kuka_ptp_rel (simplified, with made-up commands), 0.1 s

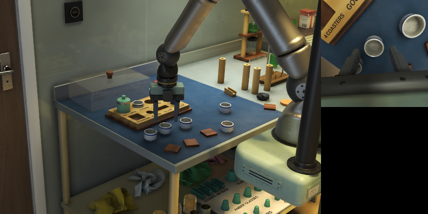R joints -24 31 -5 118 5 31 52, 460 148 56, 0 0 -100, -61 -80 0, 56. Torso joints 473. Camera -627 1219 738, 66 -64 -39, -68 -73 3

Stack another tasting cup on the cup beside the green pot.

; hold
